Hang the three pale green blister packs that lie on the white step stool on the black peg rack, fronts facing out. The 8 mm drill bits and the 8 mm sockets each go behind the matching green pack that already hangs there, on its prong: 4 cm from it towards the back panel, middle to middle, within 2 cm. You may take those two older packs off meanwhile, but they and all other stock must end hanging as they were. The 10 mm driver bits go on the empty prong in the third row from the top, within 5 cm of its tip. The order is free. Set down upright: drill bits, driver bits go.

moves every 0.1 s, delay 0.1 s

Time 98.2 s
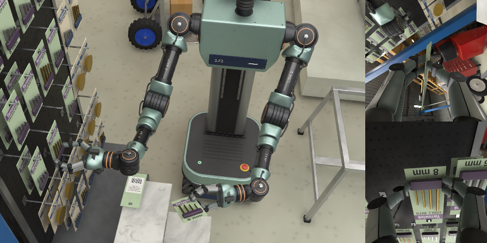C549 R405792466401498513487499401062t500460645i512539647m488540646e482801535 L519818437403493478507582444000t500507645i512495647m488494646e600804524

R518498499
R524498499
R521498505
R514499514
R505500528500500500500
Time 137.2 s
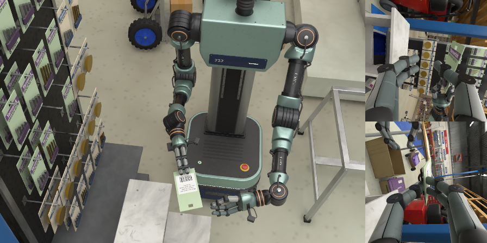C549 R510822468516510402488401488000t500491646i512506646m488506646e512828604 L538837441402515484486401494028t500523645i512479647m488478646e610810527

L490460500495500499500
L487460499495499499500
L485466499496499499500
L481478498497500500500
L479491497
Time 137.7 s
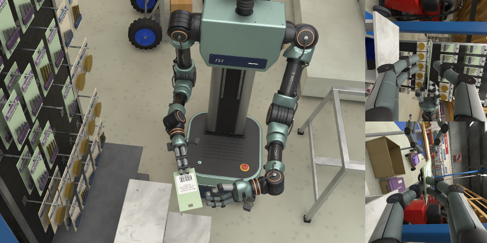C549 R510822469516510402488401488000t500491646i512506646m488506646e512828604 L531819440403515482484401501028t500523645i512479647m488478646e605810528

L479498497
L482501498
L489500499
hold
hold
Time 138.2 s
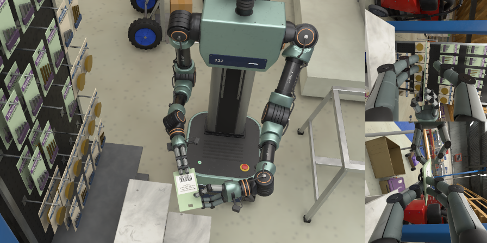C549 R510822468516510402488401488000t500491646i512506646m488506646e512828604 L523820439403515483485401502028t500523645i512479647m488478646e601807526

Lt500496500i500504500m500504500
Li500505500
Lt500496500m500504500
Lt500496500i500505500m500504500
Lt500496500i500505500m500504500
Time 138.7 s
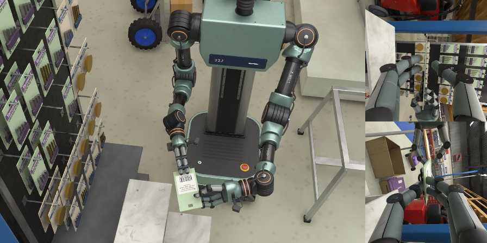C549 R510822468516510402488401488000t500491646i512506646m488506646e512828604 L523820439403515483485401502019t500519645i512483647m488483646e601807526

Rt500524485m500489495 Lt500496500i500505500m500504500
Lt500496500i500505500m500504500
Lt500496500i500505500m500504500
Lt500496500i500505500m500504500
Lt500496500i500505500m500504500
